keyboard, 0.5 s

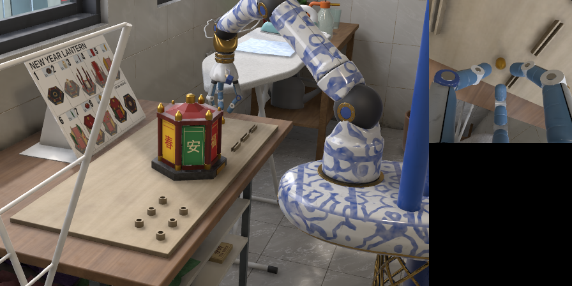R 43 608 1877, -1 100 -1, -94 0 35, 30, tips 0 -23 146, 20 12 146, -20 11 146. Base. Camera 671, 1 36 93, 100 -3 0

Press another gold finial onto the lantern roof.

> f26 x3 thumb 0 2 1 index -2 -1 0 middle 2 -1 0
